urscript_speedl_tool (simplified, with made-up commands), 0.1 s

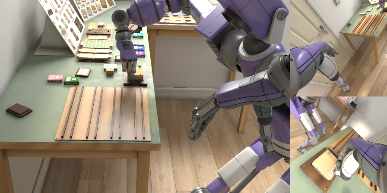R -33 640 1310, 0 100 0, 29 0 -96, 2, tips 19 34 106, 18 58 109, 7 44 70, -10 42 62. L 164 353 496, 0 100 1, 90 0 -44, 96, tips 15 12 123, 21 -106 124, 4 -106 125, -13 -107 122. Base. Camera 676, 2 49 87, 100 -4 0

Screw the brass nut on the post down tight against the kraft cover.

right: speedl(in_tool([0.000, 0.000, 0.000, 0.00, 0.00, 0.00]), a=5)
right: rq_move(237)
right: set_thumb([0.000, 0.000, 0.000])
right: set_index([0.000, 0.000, 0.000])
right: set_middle([0.000, 0.000, 0.000])
right: set_ring([0.000, 0.000, 0.000])
left: speedl(in_tool([0.000, 0.000, 0.000, 0.00, 0.00, 0.00]), a=5)
left: rq_move(0)
left: set_thumb([0.000, 0.000, 0.000])
left: set_index([0.000, 0.000, 0.000])
left: set_middle([0.000, 0.000, 0.000])
left: set_ring([0.000, 0.000, 0.000])
set_base([0.000, 0.000, 0.00])
